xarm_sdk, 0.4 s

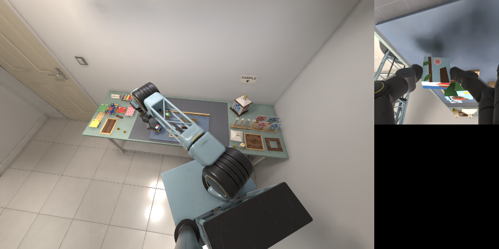R 729 197 88, -39 -31 -87, 66 -75 -2, 39, tips 0 -33 176, 30 106 172, 0 30 178, -30 109 170. Base. Head -22 57. Camera 5 177 1153, 50 -20 -84, -37 -93 0
arm.set_servo_cartesian([728.8, 196.9, 88.2, -178.5, 29.7, 42.1])
arm.set_gripper_position(220)
arm.move_thumb(0.0, -33.1, 175.7)
arm.move_index(30.3, 105.5, 171.8)
arm.move_middle(0.0, 29.7, 177.7)
arm.move_ring(-30.3, 108.8, 169.8)
base.move(0.0, 0.0, 0.0)
head.move(-21.9, 57.2)

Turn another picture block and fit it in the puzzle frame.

arm.set_servo_cartesian([709.4, 174.6, 110.4, -176.8, 15.8, 46.6])
arm.set_gripper_position(140)
arm.move_thumb(0.0, -21.3, 172.7)
arm.move_index(30.3, 108.0, 169.5)
arm.move_middle(0.0, 12.0, 172.8)
arm.move_ring(-30.3, 106.3, 171.1)
